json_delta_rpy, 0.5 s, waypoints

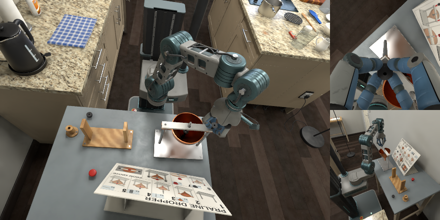R 474 217 250, 0 0 -100, 6 -100 0, 20, tips 0 -19 157, 19 0 156, 0 20 156, -20 0 156. Base. Camera 778 -69 846, -51 12 -85, 0 99 14

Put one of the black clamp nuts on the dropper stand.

{"arm": {"position": {"x": 0.0, "y": 0.0, "z": -2.0}, "rotation": {"roll": 0.0, "pitch": 0.1, "yaw": -37.2}, "grip": 0.17, "thumb": {"thumb_x": 0.0, "thumb_y": -3.6, "thumb_z": 0.3}, "index": {"index_x": 3.8, "index_y": 0.0, "index_z": 0.2}, "middle": {"middle_x": 0.0, "middle_y": 3.8, "middle_z": 0.3}, "ring": {"ring_x": -4.2, "ring_y": 0.0, "ring_z": 0.1}}, "base": {"forward": 0.2, "left": 0.0, "turn_left": 0.0}}
